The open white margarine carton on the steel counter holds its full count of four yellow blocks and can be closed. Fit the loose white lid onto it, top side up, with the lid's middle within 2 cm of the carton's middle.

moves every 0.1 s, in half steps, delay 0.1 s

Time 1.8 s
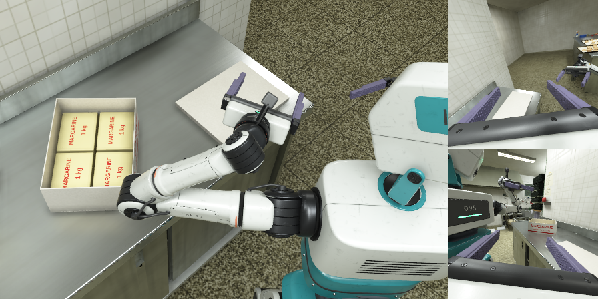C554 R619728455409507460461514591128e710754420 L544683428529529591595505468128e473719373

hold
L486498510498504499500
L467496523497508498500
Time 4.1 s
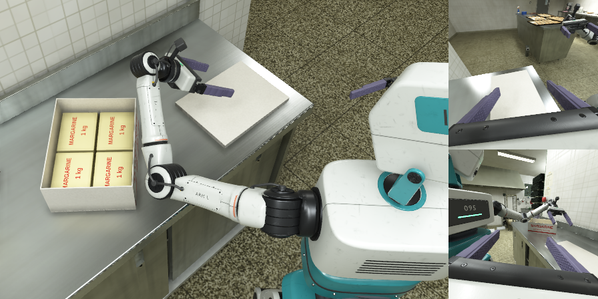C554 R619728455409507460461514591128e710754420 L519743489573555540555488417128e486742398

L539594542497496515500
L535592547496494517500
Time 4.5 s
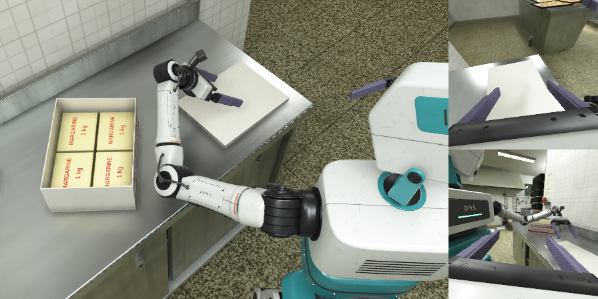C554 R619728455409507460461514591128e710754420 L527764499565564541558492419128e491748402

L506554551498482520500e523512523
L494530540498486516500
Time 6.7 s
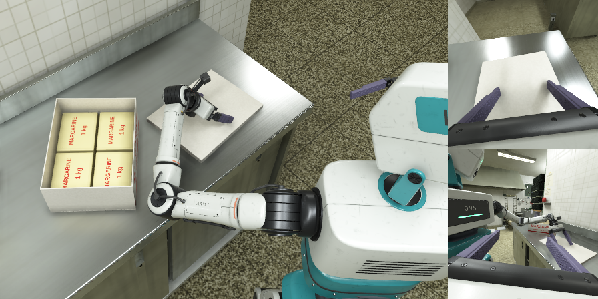C554 R619728455409507460461514591128e710754420 L518783495545573552575500434128e488753390

L492512401496488502500e482504397
L490514400496488502500e498514398
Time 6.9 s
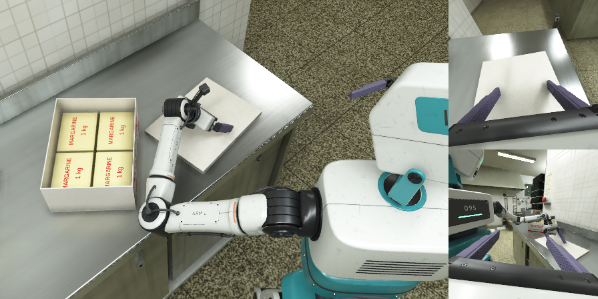C554 R619728455409507460461514591128e710754420 L517783485542572555579500439128e483751378

L487512400496486502500e510518399
L487512400495486504500e521524402
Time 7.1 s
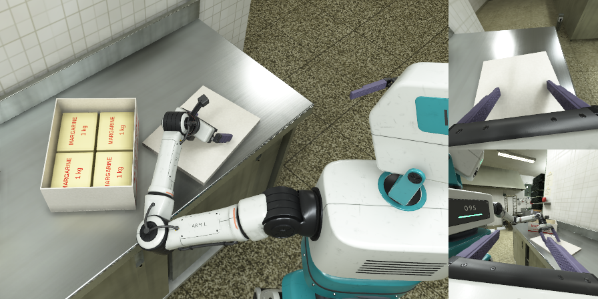C554 R619728455409507460461514591128e710754420 L516783474539572557582500443128e483753367

L485512404493486503500
L483512407493486503500
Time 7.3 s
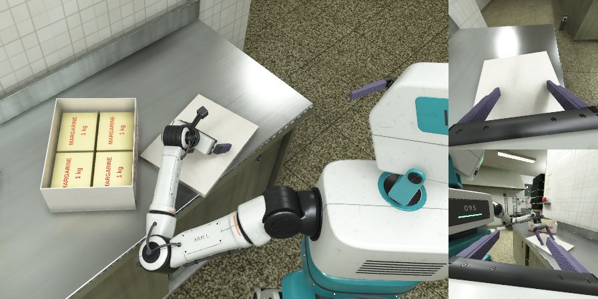C554 R619728455409507460461514591128e710754420 L514783464536572559585500448128e486756356

L485512421496490502500
L487512439496492502500
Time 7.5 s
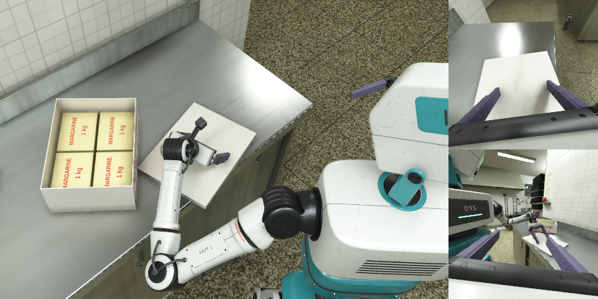C554 R619728455409507460461514591128e710754420 L513783455533572561588500453128e490760346

L491512461
L495512479
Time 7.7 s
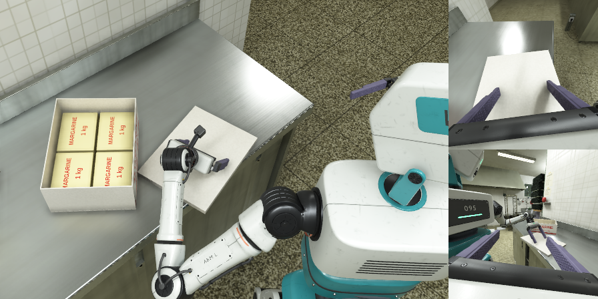C554 R619728455409507460461514591128e710754420 L512783450531572562589500455128e494762340

hold
L497512493
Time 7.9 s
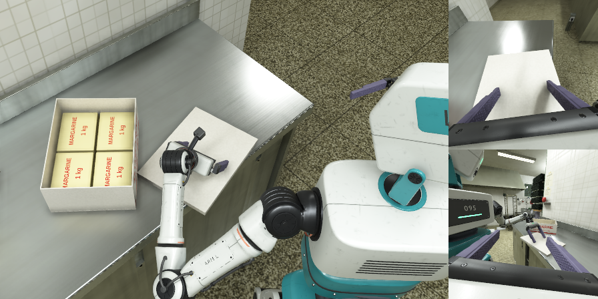C554 R619728455409507460461514591128e710754420 L511783449531572562589500455128e495762338

hold
L497506493498498499500
L497498493503494492500
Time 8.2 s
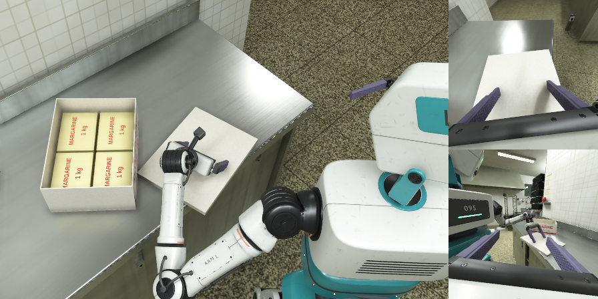C554 R619728455409507460461514591128e710754420 L511783449531572562589500455128e495762338

L497488493510492485500
L499476492515490479460
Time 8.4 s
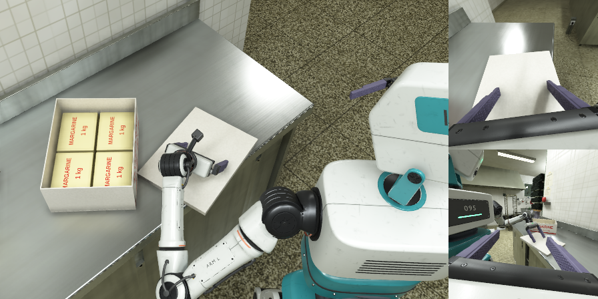C554 R619728455409507460461514591128e710754420 L511782449532569565590498457128e497763337

L498468486517488473460
L496468478518488471460
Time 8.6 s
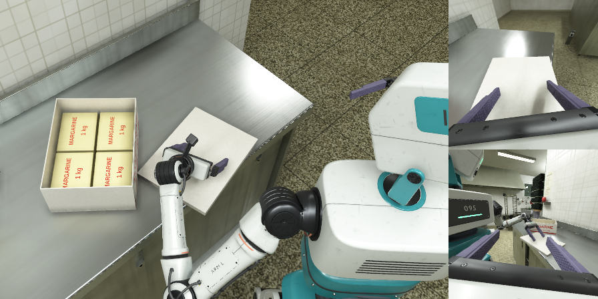C554 R619728455409507460461514591128e710754420 L511779448535562570592492461128e502766334

L492470470516488470460
L491470464515490469460
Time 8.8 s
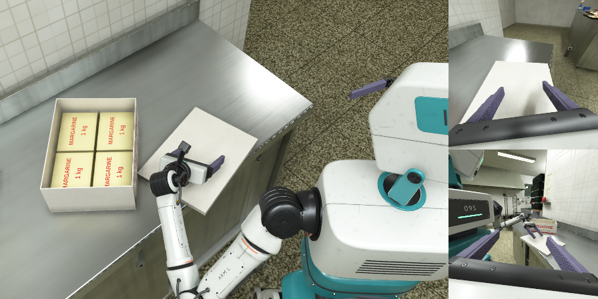C554 R619728455409507460461514591128e710754420 L510776445538552576592485464094e508770330

L489470460513490468460
L487472456512490466460
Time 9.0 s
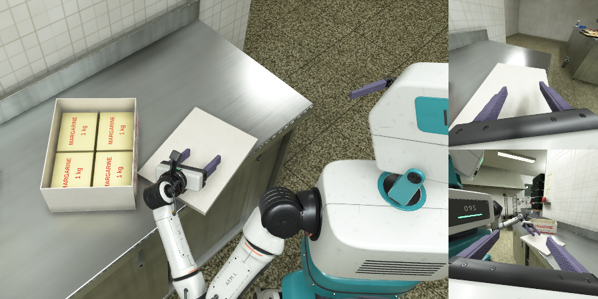C554 R619728455409507460461514591128e710754420 L509772440541543580591475467082e514772327

L488474452512492466475
L488476447510494465500
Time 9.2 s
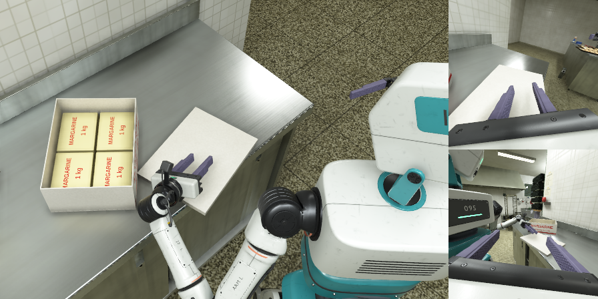C554 R619728455409507460461514591128e710754420 L507769435543534584589465469048e520773324

L487478446505494465500
L487480446505494465500
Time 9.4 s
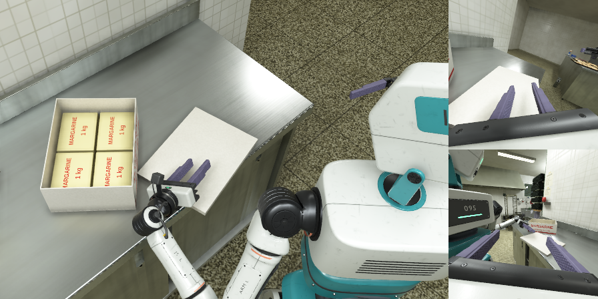C554 R619728455409507460461514591128e710754420 L506766429545526586584455470046e525774322

L487484446503496465500
L487490446501496464500
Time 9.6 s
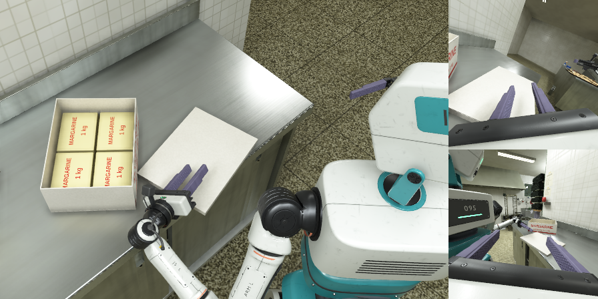C554 R619728455409507460461514591128e710754420 L505764423545518587578445471046e529774320

L487496449501496464500
L488500452498494464500
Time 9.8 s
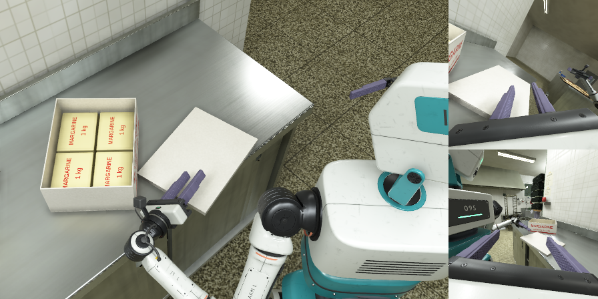C554 R619728455409507460461514591128e710754420 L503763418546511588570434472046e532773317

L491506454495494465500
L491510457495496465500
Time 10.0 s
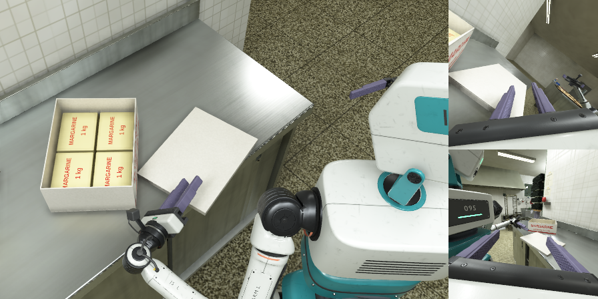C554 R619728455409507460461514591128e710754420 L502764412545506589561425474046e535772315

L491516461493494465500
L493522468491494464500
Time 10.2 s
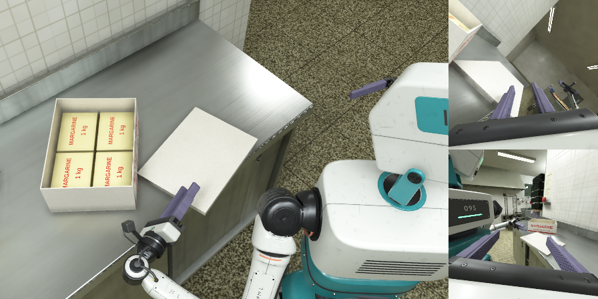C554 R619728455409507460461514591128e710754420 L501765408544502590551417477046e537771313

L495530472490494466500
L496536478489494467500
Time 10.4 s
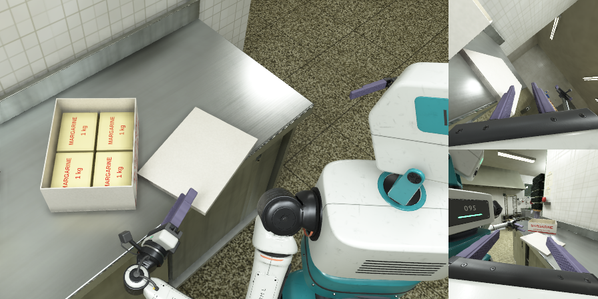C554 R619728455409507460461514591128e710754420 L500768404542499591540410481046e540770312

L500542483489492467500
L501546488487492466500
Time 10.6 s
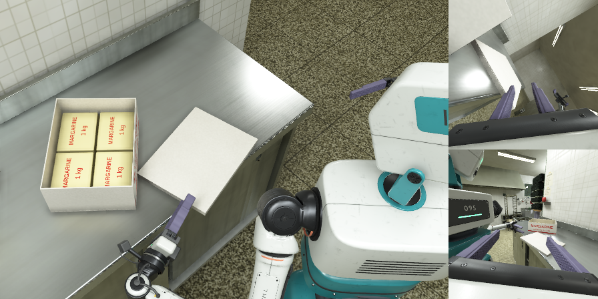C554 R619728455409507460461514591128e710754420 L500772402539498592529405485046e542769310

L502550494486492468500
L503554500485492472500
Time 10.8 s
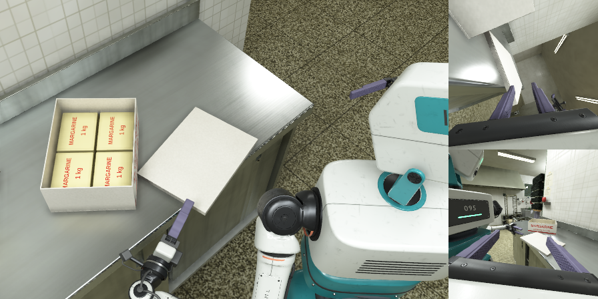C554 R619728455409507460461514591128e710754420 L500777401536497593516402491046e545769310

L503548502486492478500
L503536502490494483500
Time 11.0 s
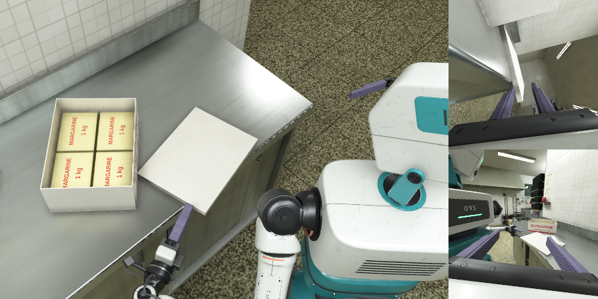C554 R619728455409507460461514591128e710754420 L500783401532499595507400496046e546769309

L502522501493498490500
hold
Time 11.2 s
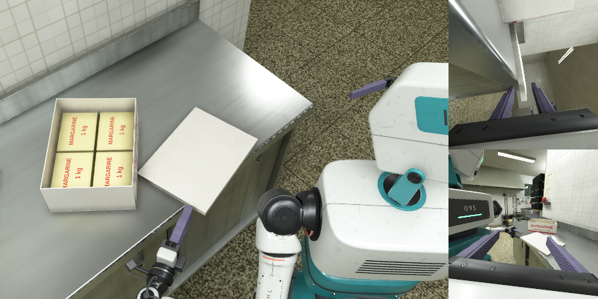C554 R619728455409507460461514591128e710754420 L501786401531500595501400499046e548769309

L500502500500500500500
L502500501
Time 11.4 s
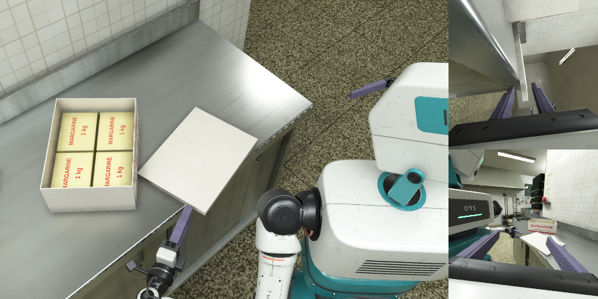C554 R619728455409507460461514591128e710754420 L501787401531500595500400500046e547768309

hold
hold
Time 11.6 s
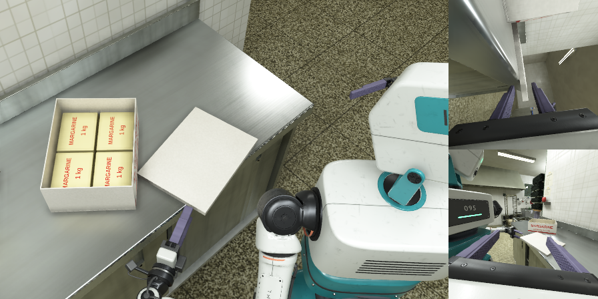C554 R619728455409507460461514591128e710754420 L501787401531500595500400500046e548769309

L506500512500500500495
L514500525
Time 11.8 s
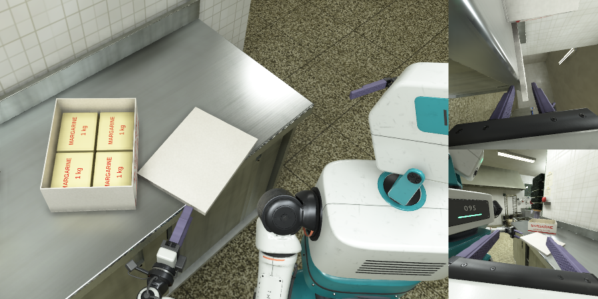C554 R619728455409507460461514591128e710754420 L501787401531500595500400500046e548769309

L516500529500498500500
L513500524
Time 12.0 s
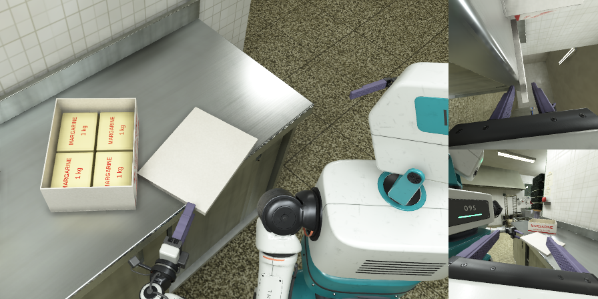C554 R619728455409507460461514591128e710754420 L503787405531500595500400500046e548769310

L508500513
L502498504500500500495
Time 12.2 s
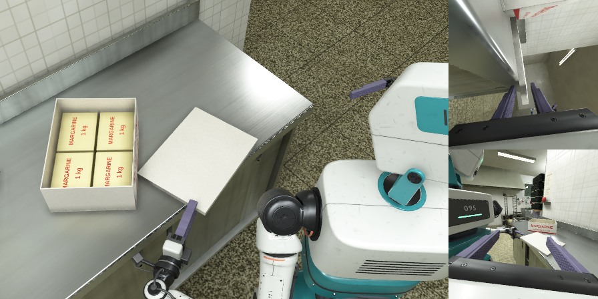C554 R619728455409507460461514591128e710754420 L504787407530500595500400500041e550770311

hold
L500500500500500500495
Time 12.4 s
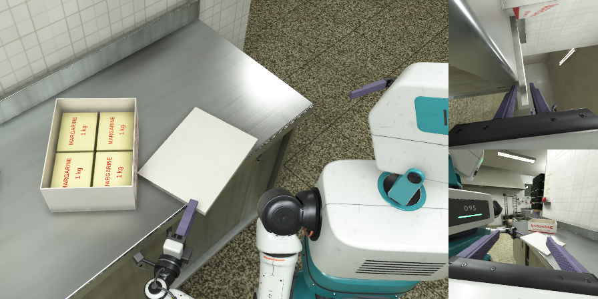C554 R619728455409507460461514591128e710754420 L504787407530500595500400500036e550770311

hold
L500500500500500500495
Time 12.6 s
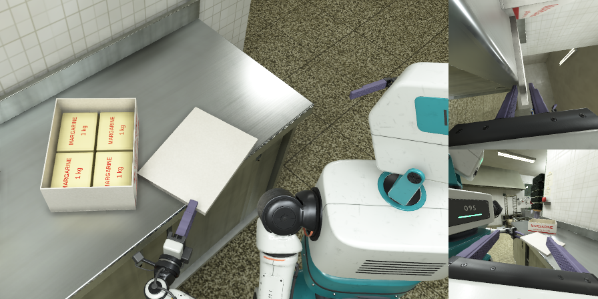C554 R619728455409507460461514591128e710754420 L504787407530500595500400500031e550770311

hold
L501500498500500500495
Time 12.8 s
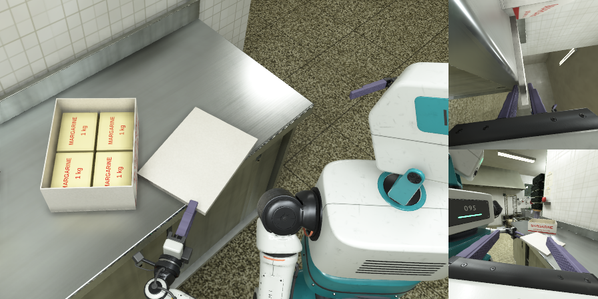C554 R619728455409507460461514591128e710754420 L504787407530500595500400500026e550770311

hold
L500500500500500500495
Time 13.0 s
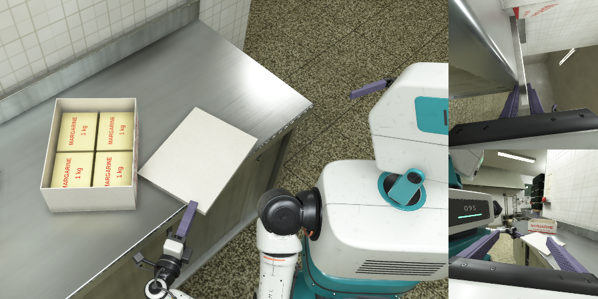C554 R619728455409507460461514591128e710754420 L504787407530500595500400500021e550770311

hold
L500500500500500500495
